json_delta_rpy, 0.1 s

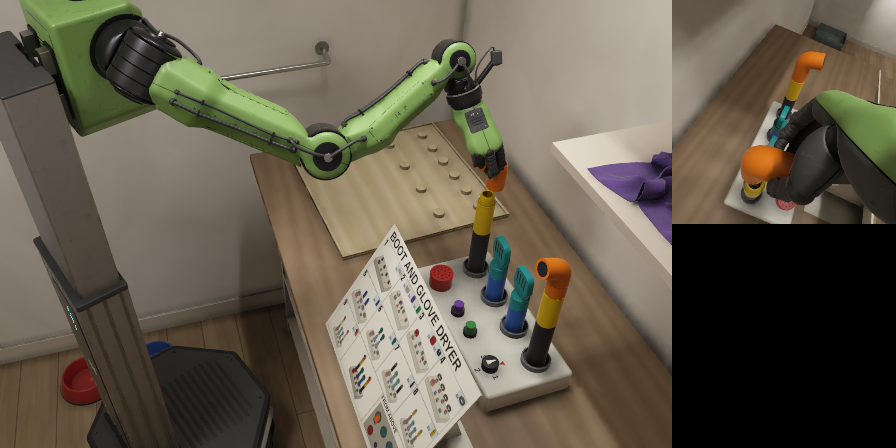R 585 -509 382, 34 12 -93, -34 -91 -24, 30, tips 14 22 124, 23 67 125, 6 67 125, -10 43 56. Base. Camera -294 -1195 1187, 44 60 -67, 80 -61 -2

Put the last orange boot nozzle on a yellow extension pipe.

{"arm": {"position": {"x": 0.5, "y": 0.3, "z": -0.5}, "grip": 0.16}, "base": {"forward": 0.0, "left": 0.0, "turn_left": 0.1}}
